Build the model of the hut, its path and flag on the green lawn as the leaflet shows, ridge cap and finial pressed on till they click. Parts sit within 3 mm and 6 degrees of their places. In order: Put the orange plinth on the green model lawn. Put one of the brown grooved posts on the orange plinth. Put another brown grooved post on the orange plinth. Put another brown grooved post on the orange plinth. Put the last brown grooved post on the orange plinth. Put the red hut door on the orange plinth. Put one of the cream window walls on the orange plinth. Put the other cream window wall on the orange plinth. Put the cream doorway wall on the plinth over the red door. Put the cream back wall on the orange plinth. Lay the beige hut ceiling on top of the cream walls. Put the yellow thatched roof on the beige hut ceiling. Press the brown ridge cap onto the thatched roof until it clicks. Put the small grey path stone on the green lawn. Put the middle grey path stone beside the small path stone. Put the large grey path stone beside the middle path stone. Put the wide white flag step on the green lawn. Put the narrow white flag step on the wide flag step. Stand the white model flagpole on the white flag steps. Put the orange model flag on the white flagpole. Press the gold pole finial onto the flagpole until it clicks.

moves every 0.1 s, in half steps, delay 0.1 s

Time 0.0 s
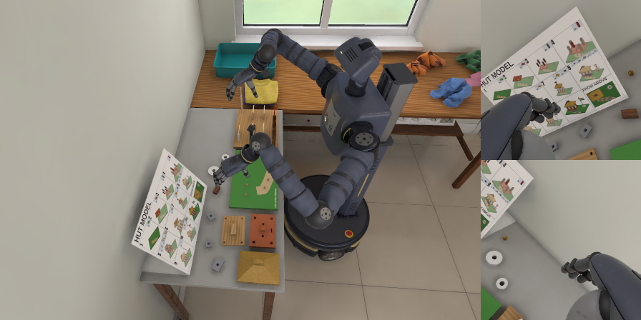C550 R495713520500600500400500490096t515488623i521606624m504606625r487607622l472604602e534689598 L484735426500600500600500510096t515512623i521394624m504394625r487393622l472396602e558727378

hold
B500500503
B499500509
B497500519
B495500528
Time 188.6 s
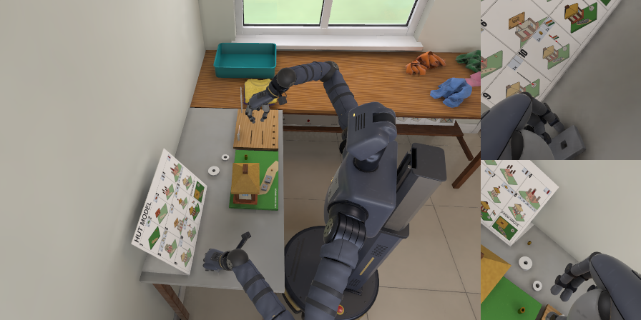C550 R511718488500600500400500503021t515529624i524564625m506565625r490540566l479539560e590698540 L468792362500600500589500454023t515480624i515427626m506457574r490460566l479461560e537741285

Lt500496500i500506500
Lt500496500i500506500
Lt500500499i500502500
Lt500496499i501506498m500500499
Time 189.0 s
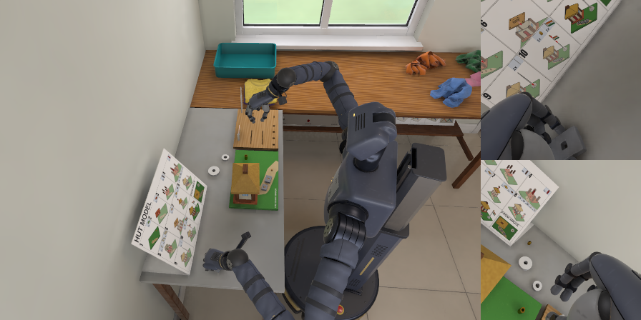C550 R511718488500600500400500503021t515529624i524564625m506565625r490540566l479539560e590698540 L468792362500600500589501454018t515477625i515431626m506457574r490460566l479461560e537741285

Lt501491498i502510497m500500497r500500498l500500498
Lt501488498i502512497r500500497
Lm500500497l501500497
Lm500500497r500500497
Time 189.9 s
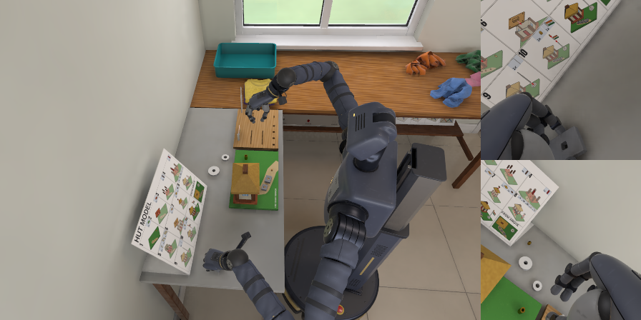C550 R511718488500600500400500503021t515529624i524564625m506565625r490540566l479539560e590698540 L468792362500600500589500454017t515477624i516433625m506457567r491460560l479460554e537741285

Lm500500497r499499498l500500498e489468497
Le489464497
L500500500e490464496
Lt502488498m500499499r500499499l500499499e490468498
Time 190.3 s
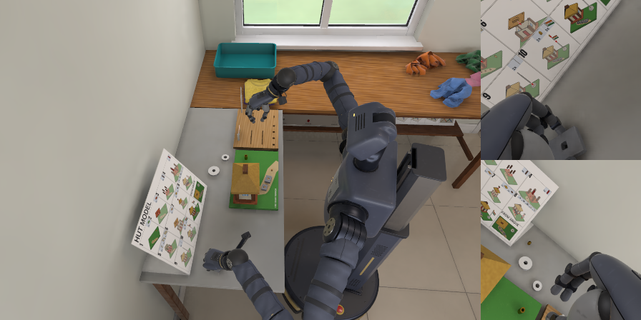C550 R511718488500600501400500503021t515529624i524564625m506565625r490540566l479539560e590698540 L468792362500600500589500454017t515477624i516433625m506457564r490460558l479460552e534734284

hold
Le496482499
Li501511497m500499499r500499499l500499499e493480501
Le493480501
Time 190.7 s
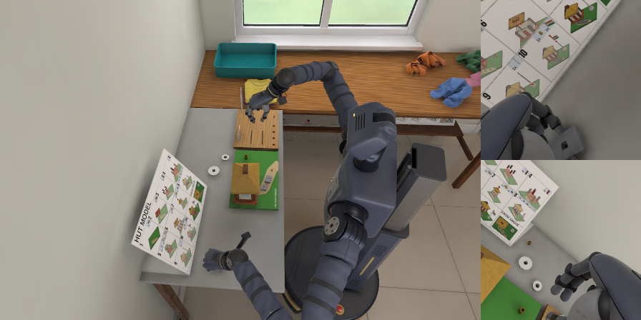C550 R511718488500600501400500503021t515529624i524564625m506565625r490540566l479539560e590698540 L468792362500600500589500454017t516476624i516432625m506456563r490459557l479459551e533730284

Le493482501
Lt501489497r499498499
Le494488503
Le493480501
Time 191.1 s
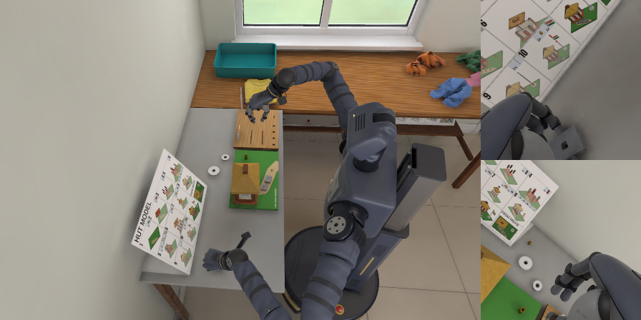C550 R511718488500600500400500503021t515529624i524564625m506565625r490540566l479539560e590698540 L468792362500600500589500454018t516476624i515432625m506455562r490458556l478458551e532727284

hold
Le494484500
hold
Le494488503
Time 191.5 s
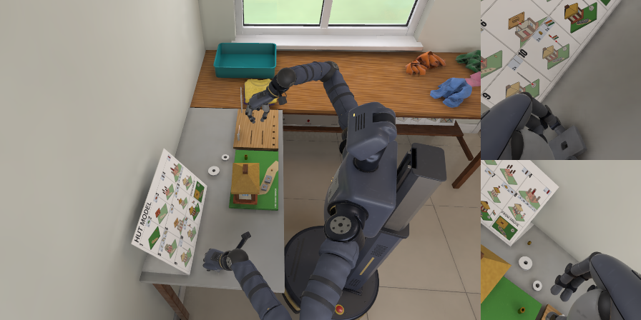C550 R511718488500600500400500503021t515529624i524564625m506565625r490540566l479539560e590698540 L468792362500600500589500454018t516476624i515432625m506455562r490457556l478458551e531723285

hold
Le491486503
hold
Re501500499 Le493482504
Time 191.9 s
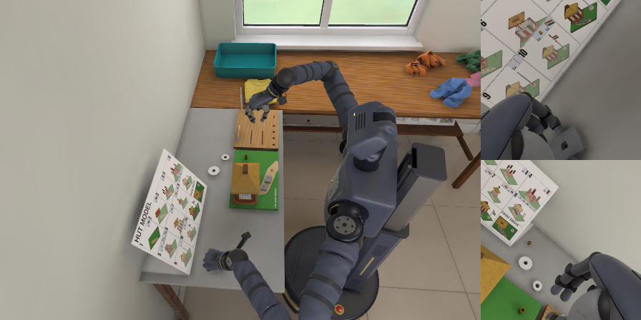C550 R511718488500600501400500503021t515529624i524564625m506565625r490540566l479539560e590698540 L468792362500600500589500454018t516477624i515433625m506455562r490457556l478458551e530720285

hold
hold
hold
hold
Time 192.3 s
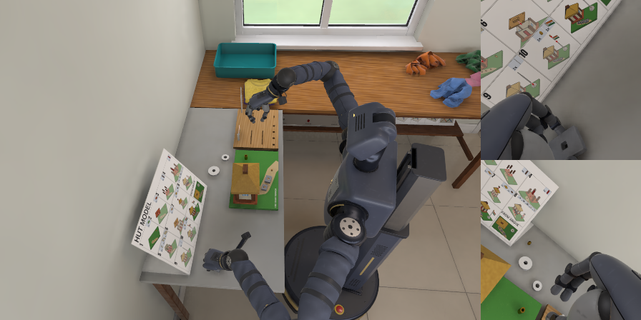C550 R511718488500600500400500503021t515529624i524564625m506565625r490540566l479539560e590698540 L468792362500600500589500454018t516477624i515433625m506455562r490457556l478458551e529718285

L501484504
L504466510t500489498i501510498
L511448528
L518434544
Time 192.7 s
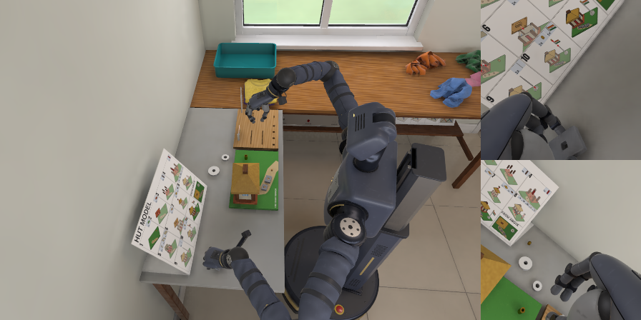C550 R511718488500600501400500503021t515529624i524564625m506565625r490540566l479539560e590698540 L468789363500600500589500454018t516477624i515433625m506455562r490457556l478458551e530718285

L528428557e474478519
L536430565499498499500e461470529
L543436573499496499500e453470535
L549444576500494500500e447470546
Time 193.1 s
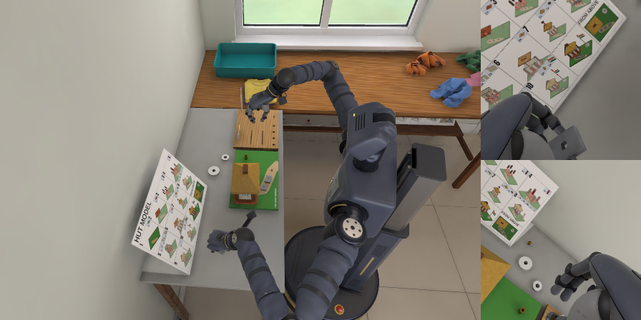C550 R511718488500600501400500503021t515529624i524564625m506565625r490540566l479539560e590698540 L474774375500600500589500455018t516476624i515432625m506455562r490457556l478458551e524713289

L551452576500494500500e444464554
L556458577500494500500e440462567
L560464579500494500500e438456580
L558468580500494500500
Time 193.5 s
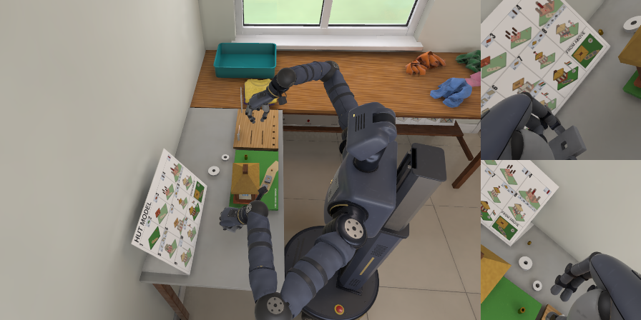C550 R511718488500600501400500503021t515529624i524564625m506565625r490540566l479539560e590698540 L485763392499600500591501459018t516476624i515432625m506455562r490457556l478458551e512706301

L560472581499494499500
L561476583500494497500
L560482584501494499500e462458624
L560486584500494500500e472458631
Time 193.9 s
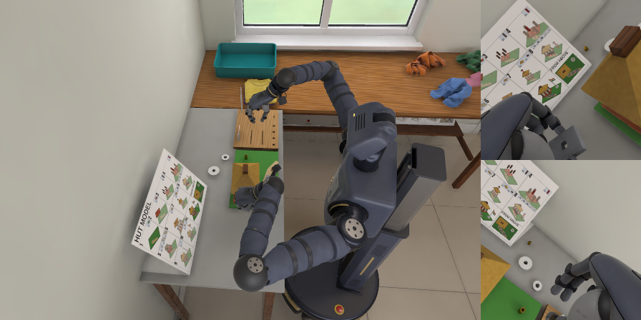C550 R511718488500600501400500503021t515529624i524564625m506565625r490540566l479539560e590697540 L499756410500600500593500464018t516476624i515432625m506455562r490457556l478458551e499696324

L560490587500494500500e480468634
L560496587e493482636
L556504588500496500500e501488630
L553512588500496500500e510496627
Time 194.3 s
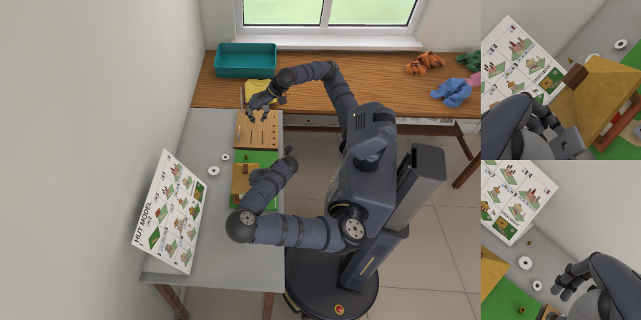C550 R511718488500600501400500503021t515529624i524564625m506565625r490540566l479539560e590697540 L512754429500600500595500468018t516476624i515432625m506455562r490457556l478458551e495689353

L548520590501496499500e517506620
L543528590501496499500
L536538588500496500500t499489498i502512497
L530548585e519566594
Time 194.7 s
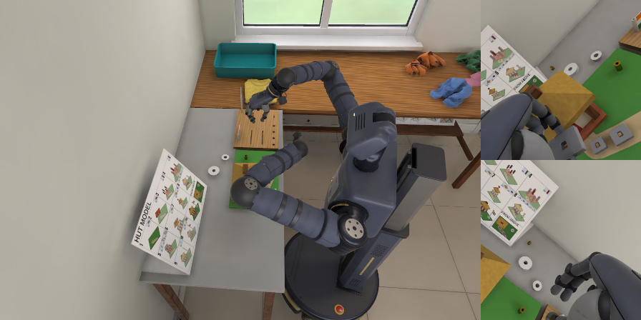C550 R511718488500600501400500503021t515529624i524564625m506565625r490540566l479539560e590697540 L524759452500600499596500471018t516476624i515432625m506455562r490457556l478458551e500692386

L523560581503498500500e510602576
L515568575503498500500e515622567
L506572567501498501500e518622553
L501570555501498501500e521616533
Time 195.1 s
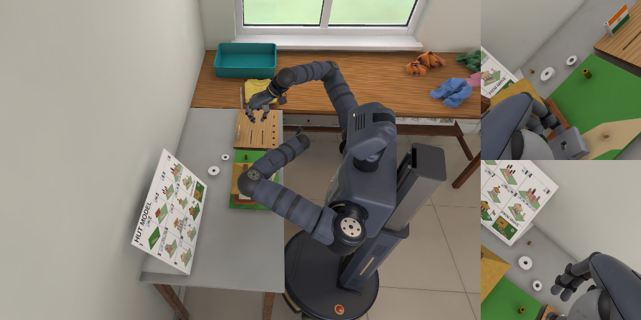C550 R511718488500600501400500503021t515529624i524564625m506565625r490540566l479539560e590698540 L529773469500600499596500473018t514476624i515432625m506455562r490457556l478458551e504716402

Re497504500 L497556537e518590516
L497540517e511558506
L496522504t502489498i501511498e504534499
hold
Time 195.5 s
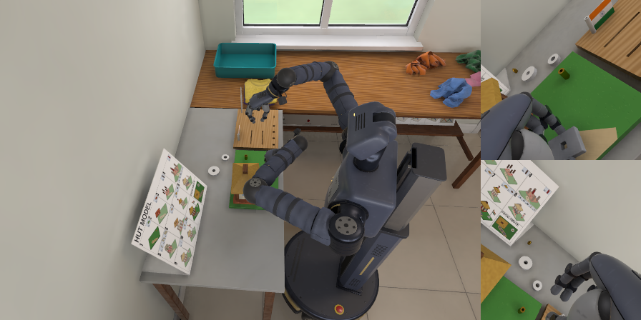C550 R511718488500600500400500503021t515529624i524564625m506565625r490540566l479539560e590698540 L529784476500600499597500474018t514476624i515432625m506455562r490457556l478458551e506729404

L499500499
hold
L500500500500498500500
L499500501494492500500
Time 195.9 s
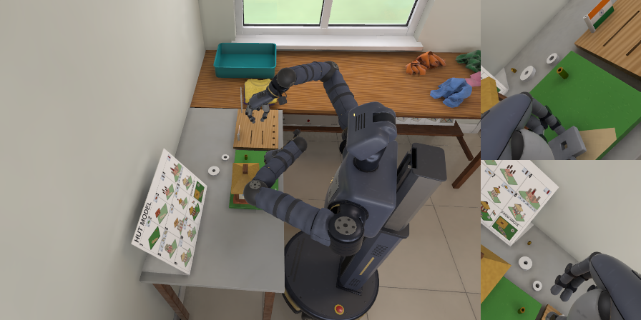C550 R511718488500600500400500503021t515529624i524564625m506565625r490540566l479539560e590698540 L528784476500600500597500474018t515476624i515432626m506455562r490457556l478458551e507731404

L497502503490490501500
L497504503493494501500
L500506500
L499508499
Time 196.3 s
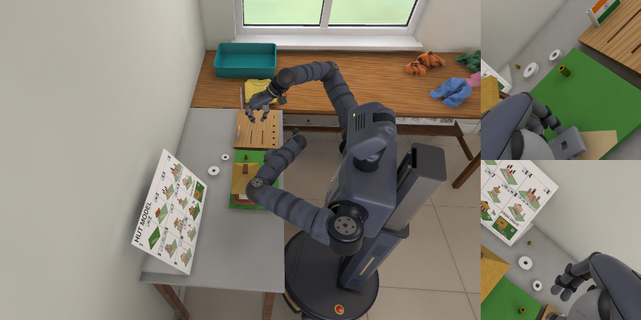C550 R511718488500600500400500503021t515529624i524564625m506565625r490540566l479539560e590698540 L528785477499600495598500479018t515476624i515432626m506455562r490457556l478458551e509731406

L500508500
L500512500
L500514500e501520496
L500510500
